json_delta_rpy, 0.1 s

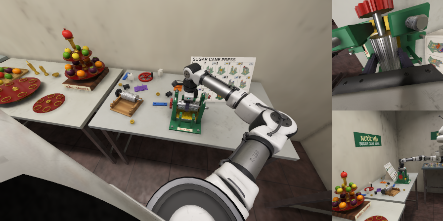R 757 163 114, 1 -2 -100, 96 30 0, 55. Base. Head 27 49. Camera 241 36 657, 59 30 -75, 46 -89 0

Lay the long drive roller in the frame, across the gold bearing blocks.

{"arm": {"position": {"x": -0.3, "y": -0.1, "z": -2.5}, "grip": 0.41}}
